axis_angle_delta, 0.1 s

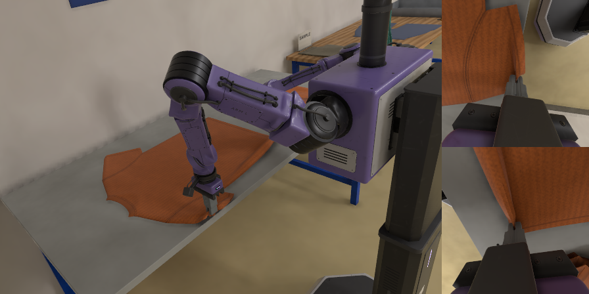R 520 -166 829, 1 1 -100, 100 3 1, 3. L 379 331 835, 0 0 -100, -100 -3 0, 3. Base. Camera -321 838 1557, 67 -55 -50, -69 -71 -13

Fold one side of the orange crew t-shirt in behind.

right position: -2.2 0.0 0.3; rotation: 0.09 0.99 0.11 0.2; gripper: 0.1
left position: -2.2 -0.1 0.5; rotation: 0.31 0.94 -0.11 0.2; gripper: 0.0
